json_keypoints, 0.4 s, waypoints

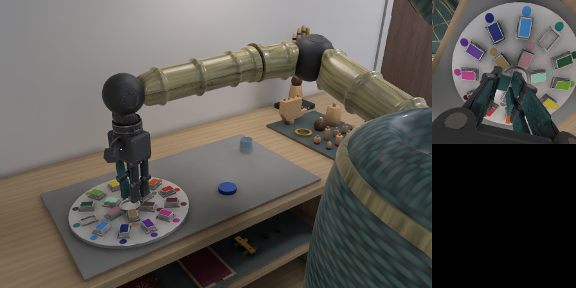R 602 234 80, -1 -1 -100, 91 41 -1, 20. Camera -166 452 578, 78 -44 -44, -49 -87 0
{"arm": {"points": [602.8, 234.4, 199.8, 584.0, 225.5, 79.9, 620.1, 241.9, 79.6]}}

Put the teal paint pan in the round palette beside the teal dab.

{"arm": {"points": [615.1, 324.6, 192.3, 597.6, 321.9, 72.3, 632.9, 327.7, 72.4]}}
